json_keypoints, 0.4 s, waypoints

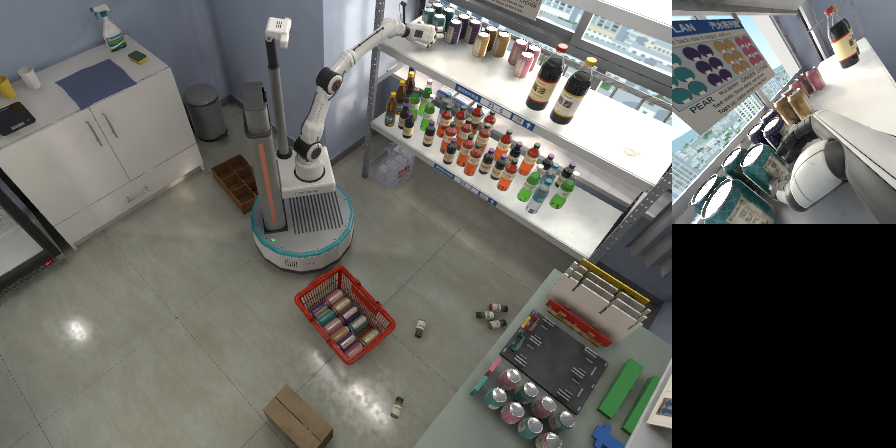R 792 376 1141, 67 65 -35, 70 -72 0, 39, tips 21 38 176, 33 98 177, 9 97 178, -14 57 90, -30 56 81. Base. Camera -109 -1609 2333, 11 58 -81, 98 -19 1
{"arm": {"points": [711.8, 297.8, 1183.4, 771.8, 397.4, 1141.5, 813.0, 355.1, 1141.4], "thumb": [21.3, 37.5, 175.6], "index": [33.3, 98.4, 177.1], "middle": [8.7, 97.3, 177.5], "ring": [-14.1, 56.8, 90.0], "little": [-30.2, 56.0, 80.9]}, "base": [0.0, 0.0, 0.000]}

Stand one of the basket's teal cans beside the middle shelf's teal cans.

{"arm": {"points": [722.2, 308.4, 1183.1, 783.2, 407.4, 1141.7, 822.9, 366.4, 1141.7], "thumb": [21.9, 38.5, 176.5], "index": [32.9, 96.5, 176.8], "middle": [8.7, 95.8, 176.6], "ring": [-14.1, 57.9, 84.9], "little": [-29.5, 57.5, 77.0]}}
